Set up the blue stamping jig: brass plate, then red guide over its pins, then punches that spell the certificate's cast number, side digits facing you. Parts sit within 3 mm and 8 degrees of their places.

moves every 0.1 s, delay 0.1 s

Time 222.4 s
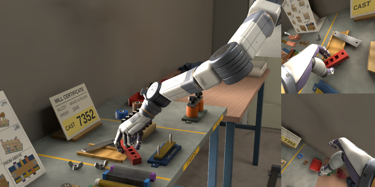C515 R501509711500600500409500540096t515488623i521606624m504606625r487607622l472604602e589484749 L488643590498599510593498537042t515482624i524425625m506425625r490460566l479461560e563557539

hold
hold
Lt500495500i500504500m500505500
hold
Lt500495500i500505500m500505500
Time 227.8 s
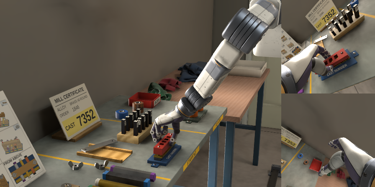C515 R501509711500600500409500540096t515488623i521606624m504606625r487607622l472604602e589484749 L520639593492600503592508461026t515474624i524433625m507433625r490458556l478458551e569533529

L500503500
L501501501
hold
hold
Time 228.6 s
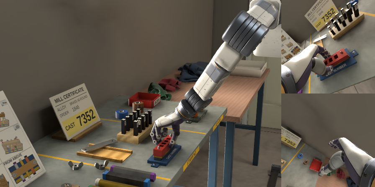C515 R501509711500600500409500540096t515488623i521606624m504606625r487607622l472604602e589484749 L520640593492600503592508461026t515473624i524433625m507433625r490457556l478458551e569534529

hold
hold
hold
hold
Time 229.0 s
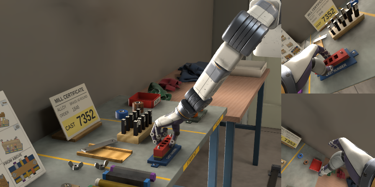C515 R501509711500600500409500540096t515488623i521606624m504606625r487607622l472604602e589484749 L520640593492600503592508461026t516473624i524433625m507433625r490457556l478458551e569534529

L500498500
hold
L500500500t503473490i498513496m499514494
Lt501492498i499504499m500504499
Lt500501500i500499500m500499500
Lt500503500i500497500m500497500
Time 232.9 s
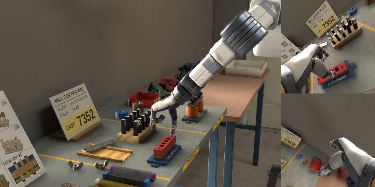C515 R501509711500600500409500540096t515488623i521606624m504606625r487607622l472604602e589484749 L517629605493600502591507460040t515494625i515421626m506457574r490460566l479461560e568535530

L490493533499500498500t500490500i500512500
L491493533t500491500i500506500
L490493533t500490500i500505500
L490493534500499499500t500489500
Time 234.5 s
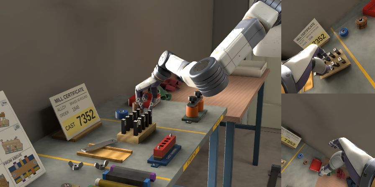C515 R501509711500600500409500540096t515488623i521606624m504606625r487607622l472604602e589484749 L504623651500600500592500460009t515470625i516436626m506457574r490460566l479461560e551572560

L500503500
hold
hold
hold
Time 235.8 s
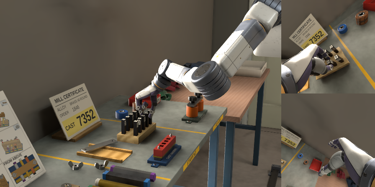C515 R501509711500600500409500540096t515488623i521606624m504606625r487607622l472604602e589484749 L504631651499600500592500461009t515470625i516436626m506457574r490460566l479461560e553575562

Lt500493500i500506500
hold
Lt500493500i501506500
Lt500498499
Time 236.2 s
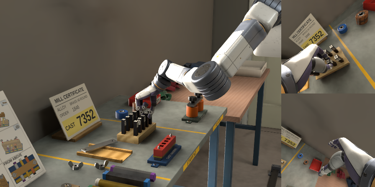C515 R501509711500600500409500540096t515488623i521606624m504606625r487607622l472604602e589484749 L504631651499600500592501461003t515466625i515440626m506457574r490460566l479461560e553575562

Lt500493497i501508497m500500499r500500499l500500499
Lt501488495i502513495m500500497r500500497l501500497
L500499500t501484494i502515494
L500493500t502484495m500500497r500500497
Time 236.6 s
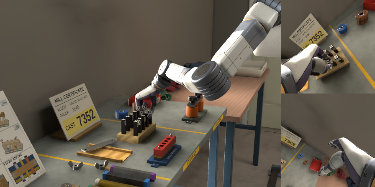C515 R501509711500600500409500540096t515488623i521606624m504606625r487607622l472604602e589484749 L504632651499600500592501461001t515466624i516442625m506456573r490460564l479461558e553575562

L500484500500501500500m500500497r500500497l501500497
L500471499500503500500m500500497
L500462498500506500500m500500497r500500497
L501459496500511500500m500500497r500500497l500500498
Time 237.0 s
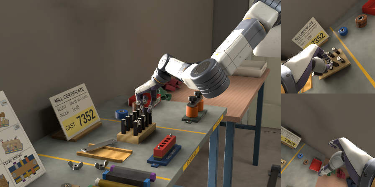C515 R501509711500600500409500540096t515488623i521606624m504606625r487607622l472604602e589484749 L504624650499600500591501459001t515465624i516442625m506456569r491460561l479461555e552573560

L502463493500516500500e493470482
L502466489501519500500m500500497r500499497l500499498
L502469484501520499500
L504475478501520499500m500500497
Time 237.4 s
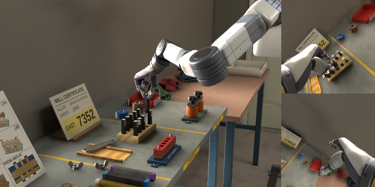C515 R501509711500600500409500540096t515488623i521606624m504606625r487607622l472604602e589484749 L505609647499600500580501439001t515465624i516442625m506456566r491460558l479460553e550562553

L505481473500520500500r499499499l500499499
L506489469500520500500
L507496467500520500500m500499498r499499499
L507502466501520499500
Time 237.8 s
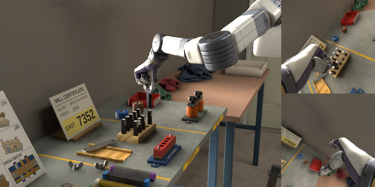C515 R501509711500600500409500540096t515488623i521606624m504606625r487607622l472604602e589484749 L507602636499600501560501420001t515465624i516442625m506456564r490459557l479459552e554548542

L506504466501520500500r500499499l500499499
L506505466501520500500
L506506466500520500500
L506506466500520500500
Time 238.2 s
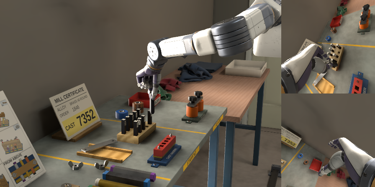C515 R501509711500600500409500540096t515488623i521606624m504606625r487607622l472604602e589484749 L509604622500600502535502406002t515465624i516442625m506455562r490458556l478458551e561537534

L507506466500520500500
L507506466500520500500
L507506467501521500500
L506506467501521500500
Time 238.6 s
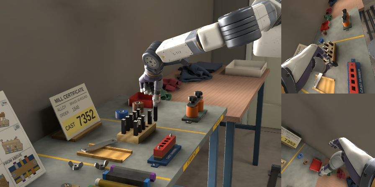C515 R501509711500600500409500540096t515488623i521606624m504606625r487607622l472604602e589484749 L512606608500600502509502400002t515465624i516442625m506455562r490458556l478458551e566530531

L506506467501520500500
L507508467500520500500
L507510468500520500500
L506515469500518500500
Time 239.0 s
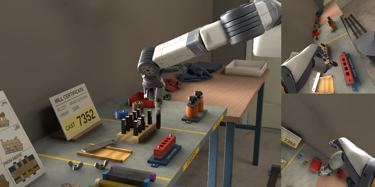C515 R501509711500600500409500540096t515488623i521606624m504606625r487607622l472604602e589484749 L514609595500600503481503402002t515465624i516442625m506455562r490458556l478458551e567528530

L505519472500516500500
L504520480499510500500
L502517491
L500510498
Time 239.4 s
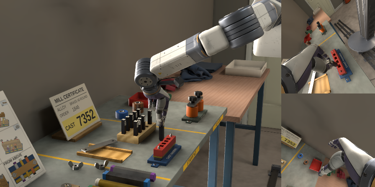C515 R501509711500600500409500540096t515488623i521606624m504606625r487607622l472604602e589484749 L516617585501600503463503407002t515465624i516442625m506455562r490458556l478458551e566530530

L500503500500500500500
hold
hold
hold
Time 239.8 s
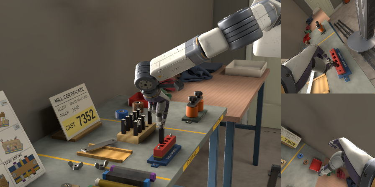C515 R501509711500600500409500540096t515488623i521606624m504606625r487607622l472604602e589484749 L516618585501600503463503407002t515465624i516442625m506455562r490458556l478458551e566531531

L500501500
L500503501
L500505501500499500500
L500505501
L500505500500499500500t503485495r500499500
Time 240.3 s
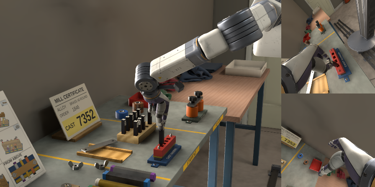C515 R501509711500600500409500540096t515488623i521606624m504606625r487607622l472604602e589484749 L516620585501600503464503407002t515465624i516442625m506455562r490458556l478458551e566532531

L501505500
L501505500
L500505500
L499505500
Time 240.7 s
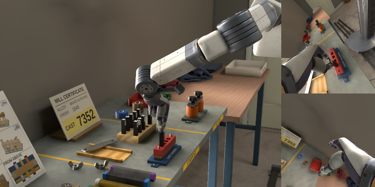C515 R501509711500600500409500540096t515488623i521606624m504606625r487607622l472604602e589484749 L516622585501600503464503407002t516465624i516442625m506455562r490457556l478458551e566533531

L500505500
L500505500
L500505500
L500505500
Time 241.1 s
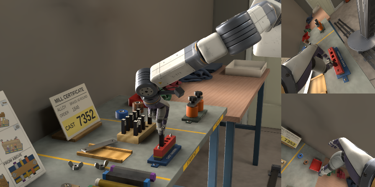C515 R501509711500600500409500540096t515488623i521606624m504606625r487607622l472604602e589484749 L516624585501600503464503407002t516465624i516442625m506455562r490457556l478458551e565535531

L500505500
L500505500
L500506500
hold
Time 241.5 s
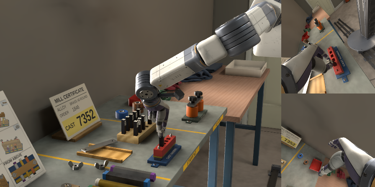C515 R501509711500600500409500540096t515488623i521606624m504606625r487607622l472604602e589484749 L516626585501600503464503407002t516465624i516442625m506455562r490457556l478458551e565536532

L500502500
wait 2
Lt502489497i502511497
Lt501496499i501504499
Lt500501500i500499500
Lt500503500i499497500
Lt500504500i499496500
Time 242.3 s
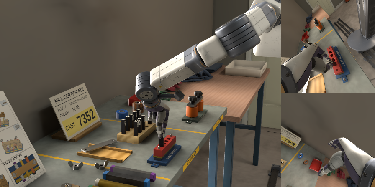C515 R501509711500600500409500540096t515488623i521606624m504606625r487607622l472604602e589484749 L516627585501600503464503407004t516467625i516440626m506455562r490457556l478458551e565536532

hold
Lm500500502r500501501l500501501
Lr500500503
Lm500501507r500501504l501502505
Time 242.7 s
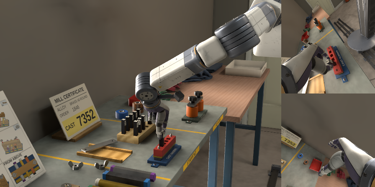C515 R501509711500600500409500540096t515488623i521606624m504606625r487607622l472604602e589484749 L516627585501600503464503407009t516470624i515436626m506455564r490458557l478459551e565537532

Lt499501500m500503506r500500505l500501504
Lm500501507r500502506l501502504
L500496500m500499504r500500503l500501505
L500491501m500499504r500500502
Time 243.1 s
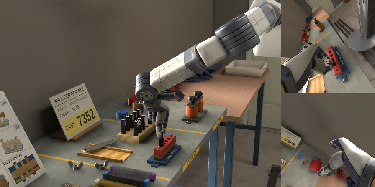C515 R501509711500600500409500540096t515488623i521606624m504606625r487607622l472604602e589484749 L516627585501600503464503407008t515470624i515436626m507457570r490459563l479461556e565536532

L499484502r500500502
L498480506
L493482519m500500501
L487489533499501500500r500501501
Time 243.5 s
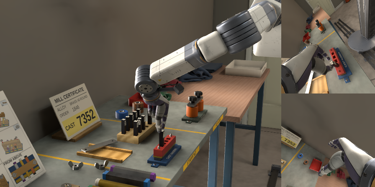C515 R501509711500600500409500540096t515488623i521606624m504606625r487607622l472604602e589484749 L515620588500600503464503407009t515470624i515436626m507457573r490459565l478461559e565534531

L482496545
L479499551499501500500
L478500555499501500500e473531528
L479501555e471528532
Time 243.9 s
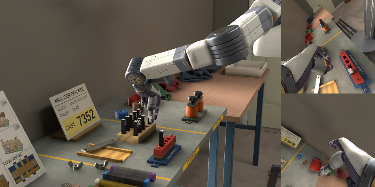C515 R501509711500600500409500540096t515488623i521606624m504606625r487607622l472604602e589484748 L507619608501600501463502407009t515470624i515436626m507457574r490460566l478461559e556547540

L479502555499502501500
L480505552
L482507546
L486510536
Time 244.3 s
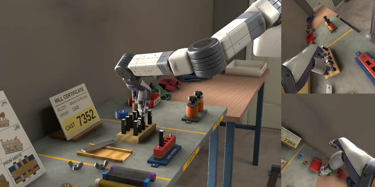C515 R501509711500600500409500540096t515488623i521606624m504606625r487607622l472604602e589484748 L499620629500600500461500408009t515470624i515436626m507456574r490460566l478461559e545557555

L492512521
L497513509
L500509501
hold
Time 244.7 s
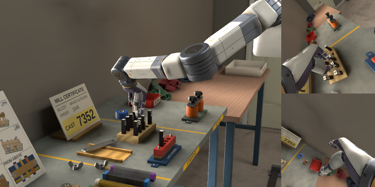C515 R501509711500600500409500540096t515488623i521606624m504606625r487607622l472604602e589484748 L497625634500600500461500408009t515470624i515436626m507456574r490460566l478461559e543560560

hold
L500500500499501500500
hold
L500500500500500500500
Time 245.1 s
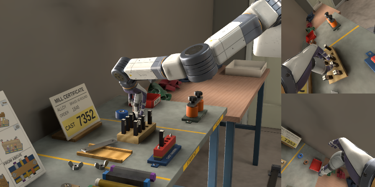C515 R501509711500600500409500540096t515488623i521606624m504606625r487607622l472604602e589484748 L497625634500600500460500408009t515470624i515436626m507456574r490460566l478461559e543560561

L500503500
L500509500500500501500
L500513500
L500513500
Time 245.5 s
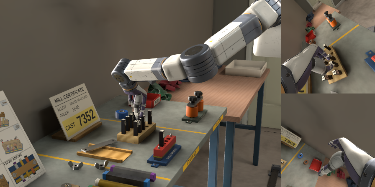C515 R501509711500600500409500540096t515488623i521606624m504606625r487607622l472604602e589484749 L497627634499600500460499408009t515470624i515436626m507456574r490460566l478461559e543561561

L499509500
L500505500
hold
hold
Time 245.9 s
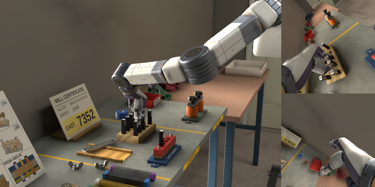C515 R501509711500600500409500540096t515488623i521606624m504606625r487607622l472604602e589484749 L497630634499600500460499408009t515470624i515436626m507456574r490460566l478461559e543563562

Lt500495500i501507500
hold
Lt500495500i501507500
Lt500499500
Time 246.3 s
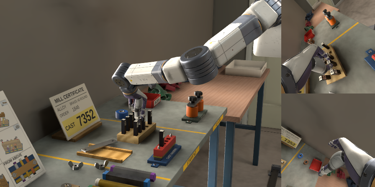C515 R501509711500600500409500540096t515488623i521606624m504606625r487607622l472604602e589484749 L497630634499600500460499408004t515468625i516441626m507456574r490460566l478461559e543563562

Lt501494498i501508497r500500499l501500499
Lt501488496i502513495m500500497r500500497l501499497
Lt502484495i503515494
Lm500500497r500500497
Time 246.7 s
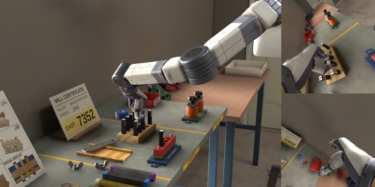C515 R501509711500600500409500540096t515488623i521606624m504606625r487607622l472604602e589484749 L497630634499600500460499408002t515467624i516443626m507456572r490460564l479460557e543563562

L500496500m500500497r500500497l500500498
L500489500m500500497l500500498
L500481499500499500500t502485495m500500497r500500497l500500498
L502474496500496500500m500500497r500500497l500499498
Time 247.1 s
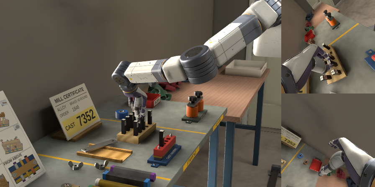C515 R501509711500600500409500540096t515488623i521606624m504606625r487607622l472604602e589484749 L497627634499600500461499408002t515467624i517443626m507456568r490460561l479460555e543561561

L504473492500491500500e506482479
L506478487500486500500m500500497r500499497l500499498
L508485484500482500500
L509490482501480500500
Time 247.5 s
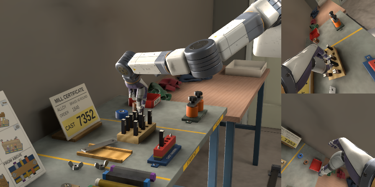C515 R501509711500600500409500540096t515488623i521606624m504606625r487607622l472604602e589484748 L499618631499600499474499403002t515466624i517443626m507456565r490459558l478459553e546556554

L509492482501480500500m500499498r499499499l500499498
L509494482501480500500
L510494482500480500500
L510495481500480500500t503485495r500498499
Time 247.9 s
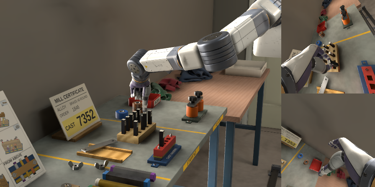C515 R501509711500600500409500540096t515488623i521606624m504606625r487607622l472604602e589484748 L503615622499600500506500400002t515466624i518443626m507455563r490458556l478458551e555546540

L510496480500480500500
L509497480501480500500
L509496481501480500500
L510496481500480500500
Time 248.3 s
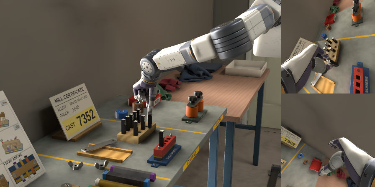C515 R501509711500600500409500540096t515488623i521606624m504606625r487607622l472604602e589484748 L506614615499600500530501405002t515466624i518443626m507455563r490457556l478458550e561539534

L510496481500480500500
L510497481500480500500
L509497481500480500500
L509497481500480500500
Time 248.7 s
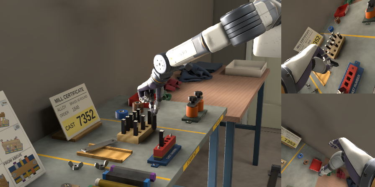C515 R501509711500600500409500540096t515488623i521606624m504606625r487607622l472604602e589484748 L510612608499600500555501417002t515466624i518443626m507455563r490457556l478458550e567528530

L510498481501480500500
L510498481501480500500
L510499481500480500500
L509500481500480500500
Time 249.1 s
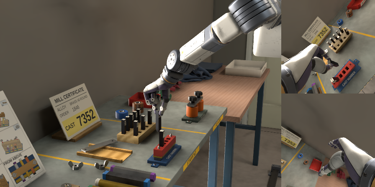C515 R501509711500600500409500540096t515488623i521606624m504606625r487607622l472604602e589484748 L515612599498600500578501437002t515466624i518443626m507455563r490457556l478458550e573518527

L509503481500480500500
L509507481500480500500
L507510485500484500500
L504513491t504485495
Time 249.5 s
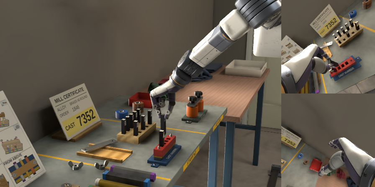C515 R501509711500600500409500540096t515488623i521606624m504606625r487607622l472604602e589484748 L518614591498600500592502460002t515466624i518443626m507455563r490457556l478458550e577515526

L502512497
L500507499500499500500
hold
hold
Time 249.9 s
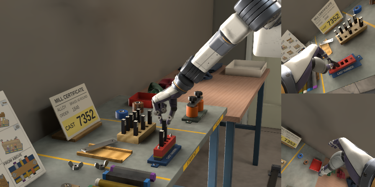C515 R501509711500600500409500540096t515488623i521606624m504606625r487607622l472604602e589484748 L518617590498600500593502462002t517466624i517443626m507455563r490457556l478458550e576517526

hold
L501500500
L500502500499501501500
L500504500
L500504500498501502500
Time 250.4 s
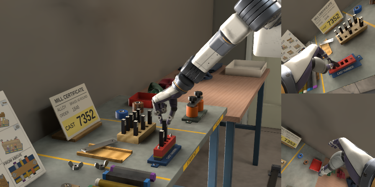C515 R501509711500600500409500540096t515488623i521606624m504606625r487607622l472604602e589484748 L519618590498600499592502462002t517466624i517443626m507455563r490457556l478458550e576518526

L500504500
L500504500499501501500
L500505499
L500505500
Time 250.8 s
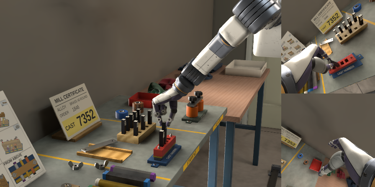C515 R501509711500600500409500540096t515488623i521606624m504606625r487607622l472604602e589484748 L518620590496600498592503461002t517466624i517443626m507455563r490457556l478458550e575519526

L500506500
L500506500
L500505500
L500505500
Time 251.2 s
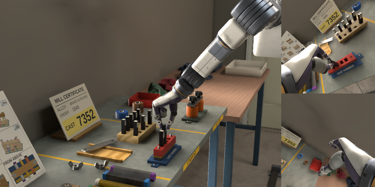C515 R501509711500600500409500540096t515488623i521606624m504606625r487607622l472604602e589484748 L518622590496600498592503460002t517466624i517443626m507455563r490457556l478458550e574520527

L500505500
L501505500
L501505500t501485495
L500505500
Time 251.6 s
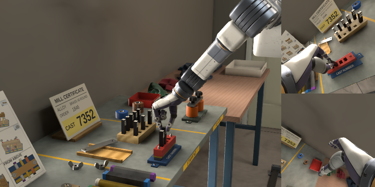C515 R501509711500600500409500540096t515488623i521606624m504606625r487607622l472604602e589484748 L518624590496600498592503460002t517466624i517443626m507455563r490457556l478458550e573522527

L500504500
hold
hold
L500501500t501489497i500511496
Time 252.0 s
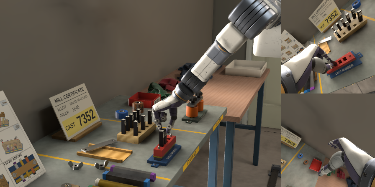C515 R501509711500600500409500540096t515488623i521606624m504606625r487607622l472604602e589484748 L518625590496600498592503460002t517466624i517443626m507455563r490457556l478458550e573522527

Lt500496499i500504499
Lt500501500i500499500
Lt501503500i501497500
Lt501505500i501496500
